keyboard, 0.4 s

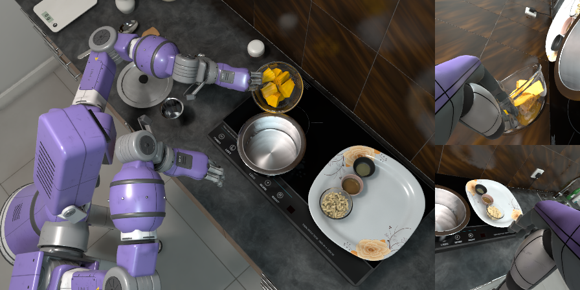R -141 1122 389, 0 100 0, 100 0 -6, 96, tips 15 -12 123, 21 106 124, 4 106 125, -13 107 122. L 9 1264 714, 56 74 36, -80 38 47, 0, tips 14 -38 123, 21 -52 125, 3 -52 125, -13 -58 122. Camera 1534, -7 92 38, 100 8 0

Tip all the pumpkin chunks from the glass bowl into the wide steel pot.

L> d11 r3 s18 i13 e6 thumb -1 0 0
